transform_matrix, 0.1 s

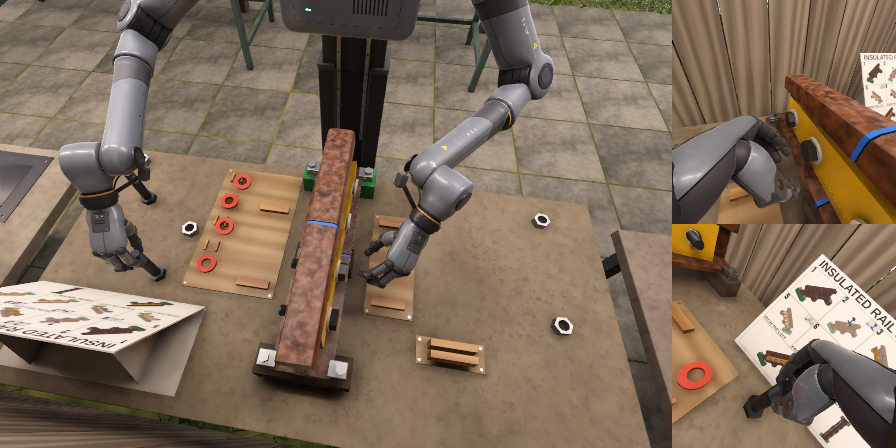R 579 -405 103, 1 0 -100, 97 26 1, 15, tips 17 32 123, 25 65 124, 6 61 124, -13 40 65. L 530 111 126, 1 -61 -79, -100 0 -1, 35, tips 17 -21 124, 26 -72 125, 6 -73 125, -13 -40 67. Base. Camera 840 87 795, -51 -8 -86, -15 99 0
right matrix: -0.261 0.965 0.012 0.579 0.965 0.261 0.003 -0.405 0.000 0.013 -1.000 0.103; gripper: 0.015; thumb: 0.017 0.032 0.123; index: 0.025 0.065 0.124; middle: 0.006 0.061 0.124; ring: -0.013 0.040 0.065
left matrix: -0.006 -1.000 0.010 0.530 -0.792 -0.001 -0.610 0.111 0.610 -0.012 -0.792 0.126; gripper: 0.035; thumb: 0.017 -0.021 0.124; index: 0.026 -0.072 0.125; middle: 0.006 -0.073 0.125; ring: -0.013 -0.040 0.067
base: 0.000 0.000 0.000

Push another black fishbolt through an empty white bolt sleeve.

right matrix: -0.261 0.965 0.013 0.579 0.965 0.261 0.003 -0.405 -0.001 0.013 -1.000 0.104; gripper: 0.000; thumb: 0.019 0.051 0.116; index: 0.024 0.054 0.120; middle: 0.006 0.051 0.120; ring: -0.013 0.040 0.062
left thumb: 0.017 -0.020 0.124; middle: 0.006 -0.072 0.125; ring: -0.013 -0.041 0.066
